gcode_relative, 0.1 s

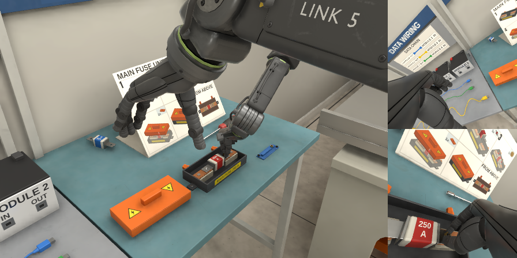R 504 -122 46, 2 -1 -100, 73 -69 2, 0, tips 13 31 104, 13 48 106, 5 38 53, -8 36 47, -18 35 43. L 399 377 425, 0 0 -100, -100 0 0, 81, tips 13 10 103, 18 -89 104, 3 -90 105, -11 -90 102, -24 -88 86. Base. Camera 198 680 648, 40 -76 -51, -89 -46 -1

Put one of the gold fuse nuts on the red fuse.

T1 M100 (thumb) -2.0 -5.0 1.0
T1 M100 (index) -1.0 6.0 2.0
